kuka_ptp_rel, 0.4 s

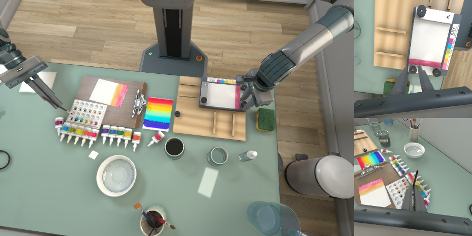R joints 98 72 -99 108 -79 45 -13, 652 -340 141, 48 48 -73, 71 -70 0, 5. L joints 107 64 -113 114 -87 79 154, 528 387 56, 0 0 -100, -96 -28 0, 32. Torso joints 560. Base. Camera 863 145 770, -31 -5 -95, -12 99 -1

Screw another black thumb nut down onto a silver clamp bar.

R: PTP_REL {A1 -0.05, A2 0.00, A3 -0.02, A4 0.00, A5 -0.03, A6 -0.06, A7 -0.01}
R: GRIP(0.0)
L: PTP_REL {A1 -1.20, A2 0.12, A3 1.50, A4 -0.23, A5 -0.19, A6 0.54, A7 -41.01}
L: GRIP(19.6)
